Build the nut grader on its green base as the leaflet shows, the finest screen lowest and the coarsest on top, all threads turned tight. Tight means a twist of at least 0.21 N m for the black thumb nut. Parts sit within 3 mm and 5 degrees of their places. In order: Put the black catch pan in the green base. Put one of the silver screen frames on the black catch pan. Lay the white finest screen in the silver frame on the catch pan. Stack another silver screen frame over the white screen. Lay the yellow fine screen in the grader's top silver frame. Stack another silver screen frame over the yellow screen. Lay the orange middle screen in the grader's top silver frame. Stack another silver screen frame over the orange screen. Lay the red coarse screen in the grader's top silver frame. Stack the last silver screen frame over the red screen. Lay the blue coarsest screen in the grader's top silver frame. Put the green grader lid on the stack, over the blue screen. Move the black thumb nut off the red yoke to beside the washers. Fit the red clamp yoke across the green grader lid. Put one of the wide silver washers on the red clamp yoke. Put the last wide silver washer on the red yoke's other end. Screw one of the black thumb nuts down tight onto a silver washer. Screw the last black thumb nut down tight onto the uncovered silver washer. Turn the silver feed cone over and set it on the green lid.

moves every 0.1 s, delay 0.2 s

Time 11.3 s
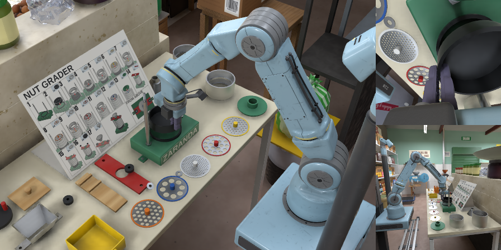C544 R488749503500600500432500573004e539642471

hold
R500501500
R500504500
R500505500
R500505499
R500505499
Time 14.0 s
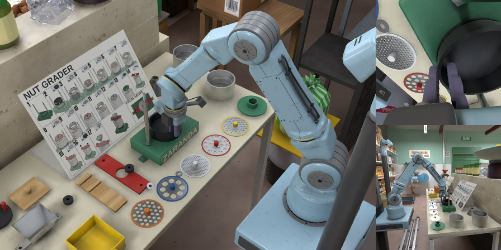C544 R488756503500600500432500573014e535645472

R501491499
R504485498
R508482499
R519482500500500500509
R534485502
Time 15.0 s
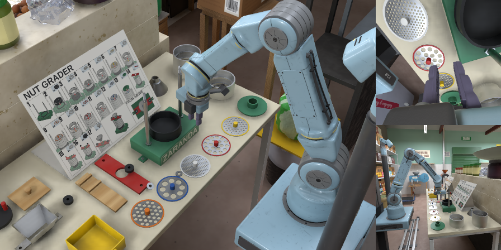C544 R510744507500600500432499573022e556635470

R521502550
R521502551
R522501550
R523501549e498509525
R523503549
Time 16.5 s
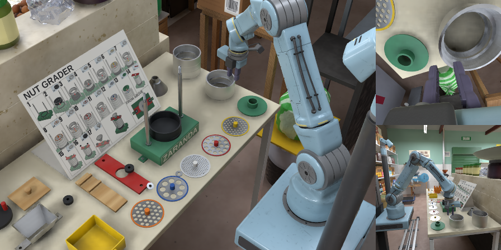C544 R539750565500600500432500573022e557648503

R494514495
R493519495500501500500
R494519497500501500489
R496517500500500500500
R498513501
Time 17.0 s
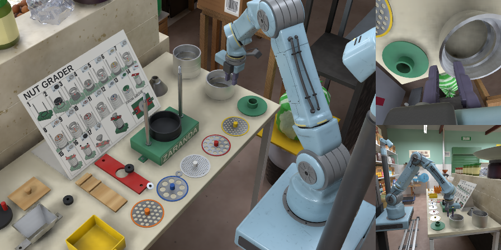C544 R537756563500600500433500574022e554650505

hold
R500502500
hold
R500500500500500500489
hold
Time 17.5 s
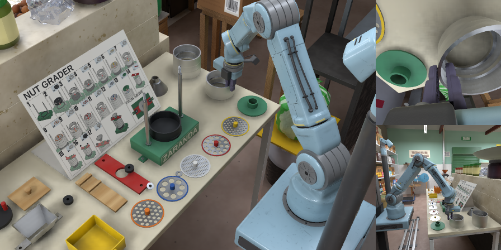C544 R536761563500600500432500574011e554652507

hold
hold
hold
hold
R500497500
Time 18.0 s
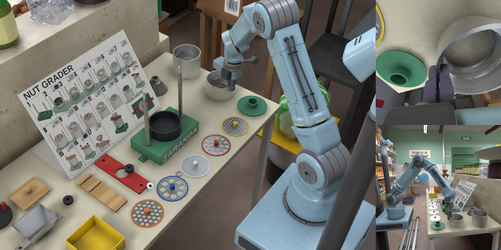C544 R536760563500600500432500574002e554652507

R500491500
R498486495
R495484484
R492484470
R489484458e500481465
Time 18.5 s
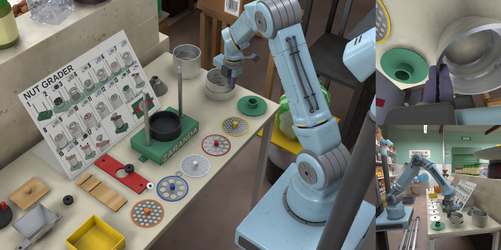C544 R535756560500600500432500574002e554649503

R486484451e500480461
R486485447
R487487448
R486488447
R484489447
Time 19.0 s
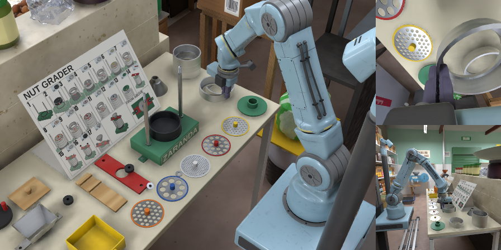C544 R528747534500600500432500574002e556638483

R482489448
R479488450
R475488453
R468489460
R460492468
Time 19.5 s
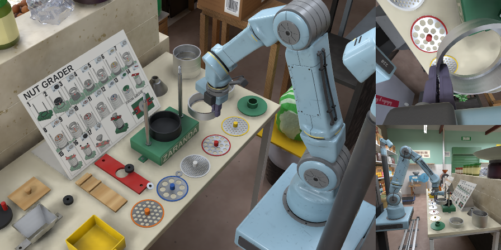C544 R517741507500600501432500574002e560633467

R454496484
R451500500
R456504510e466515507
R469506512
R482506509
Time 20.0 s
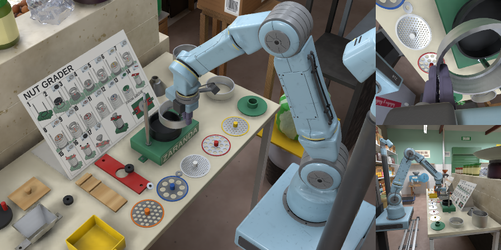C544 R493740500501600500432500574002e547637467

R493504504
hold
R501500500
hold
hold
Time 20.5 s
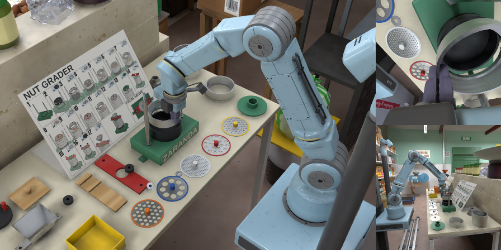C544 R488742503500600500432500574002e543640468

hold
R500501501
R500503501
R500505501
R500505501
R500505501
R500505501
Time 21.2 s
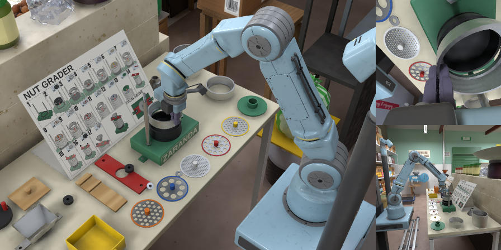C544 R488744503500600500432500574002e542640469

R500505500
R500505500
R500505500
R500505501
R500505500
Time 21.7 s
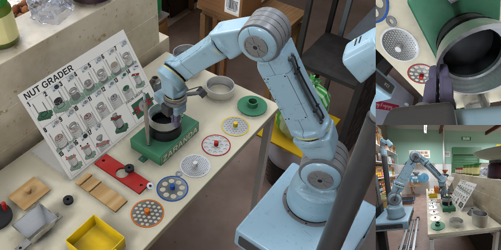C544 R488747503500600500432500574002e540641470

R500504499
hold
R500502500
R500502500
hold
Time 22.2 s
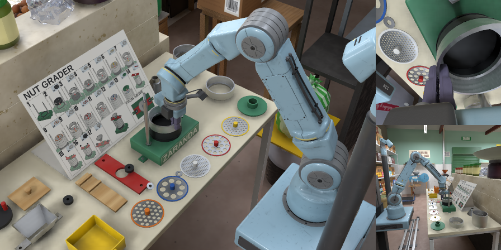C544 R488749503500600500432500574002e539642470

hold
R500500500
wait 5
R500500500500500500510
R500500500500500500507
hold
hold
R501497500
R501492499
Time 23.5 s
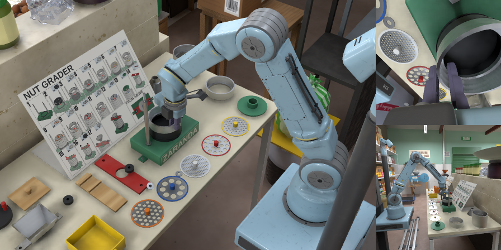C544 R488749503500600500432500574013e539642470

R503485497
R504478495
R510478489500503500519
R517486480500509500500
R521498474500514500500
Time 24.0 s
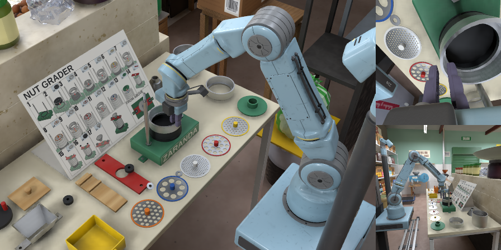C544 R490741501500600500433500574013e546638467

R521511474500516500500
R519520477500517499500
R516524480500517499500
R514528482500516500500
R513532484499514500500
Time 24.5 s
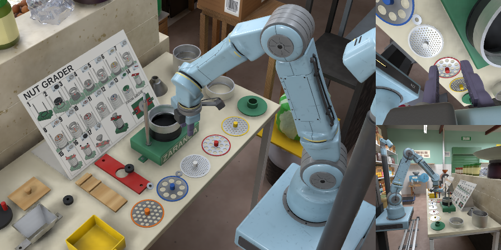C544 R500745488500600501456500590032e550635460

R510531487500510500500
R506525492500505500500
R503515496
R501507499
hold
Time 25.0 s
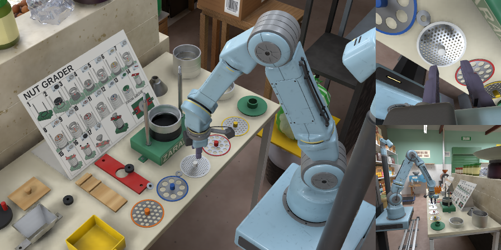C544 R505760481500600500474500596032e542639461

hold
hold
R497510499
R494520498500500500490
R494522500
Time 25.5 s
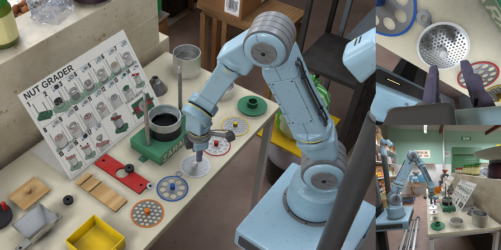C544 R505762481500600500473500596032e540640462

R498517502
R500509503
hold
R500500500
R500500499500500500478
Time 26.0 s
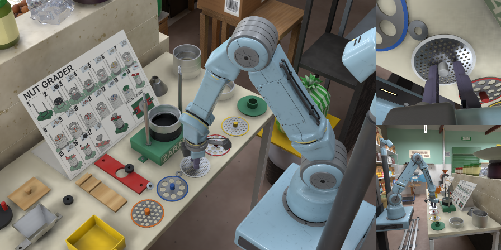C544 R504770482500600500473500596022e534644465

hold
R500500500
hold
hold
hold
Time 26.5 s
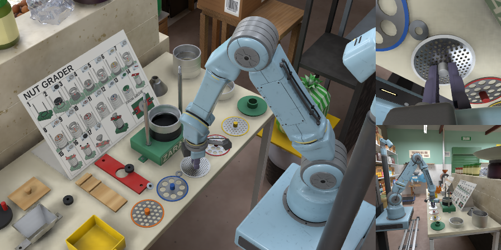C544 R504770482500600500473500596014e534644465

R500499500
R500495500
R501490501
R501486501
R500482501
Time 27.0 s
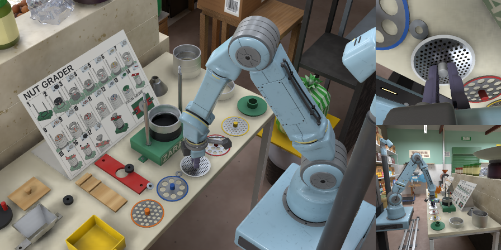C544 R504768482500600500473500596014e535643464

R498473502e519488488
R496464505
R493457508
R489455513
R484457519
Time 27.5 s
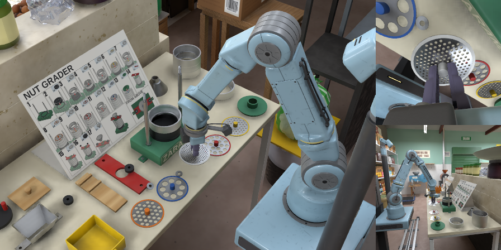C544 R502751484500600500473500596014e547636459

R479463524
R474474530
R470486534
R468498536
R470506534
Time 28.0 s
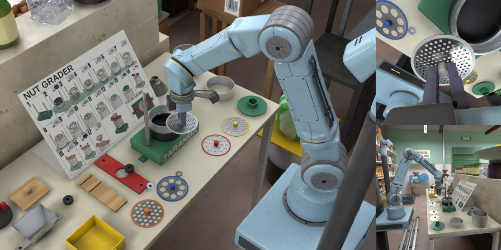C544 R490734499500600500473500596014e547637463

R477510526
R486510516
R493508507
R498507502
hold
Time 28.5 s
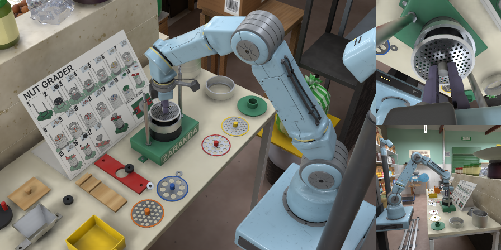C544 R479738511500600500473500596014e536644470

hold
hold
R500501501
R500504501
R500505501
R500505500
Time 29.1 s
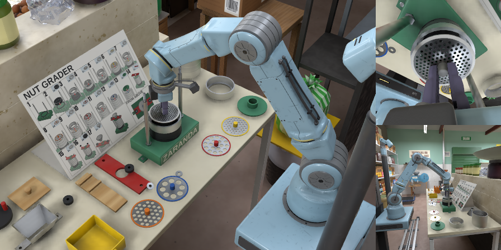C544 R480740511500600500473500596014e535644470

R500505500
R500506500
R500505500
R501505500
R501506500
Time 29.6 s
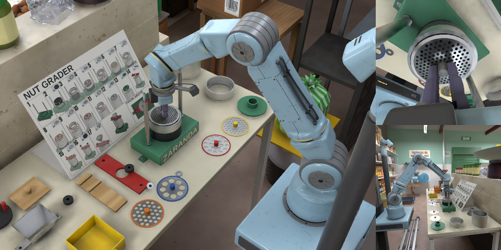C544 R479743511500600500473500596014e534645471

R500506499
R499505499
R500505500
R500505500e496502498
R500505500
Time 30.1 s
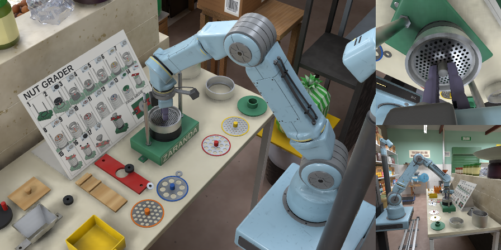C544 R480746511500600500473500596014e533646472

R500505500
R500505500
R500506500
R500505500
hold
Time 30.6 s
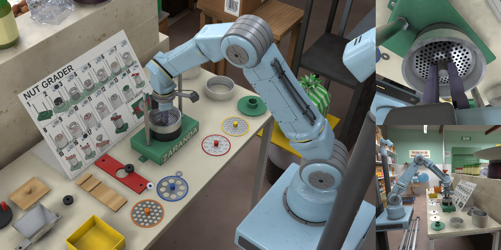C544 R480749511500600500473500596014e531647472

hold
R500501500500500500510
hold
hold
hold
R500498500
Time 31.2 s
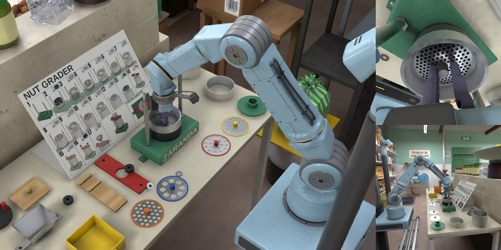C544 R480750511500600500473500596024e531648472

R500493499
R501486498
R502480497
R506479493500499500500
R516484485
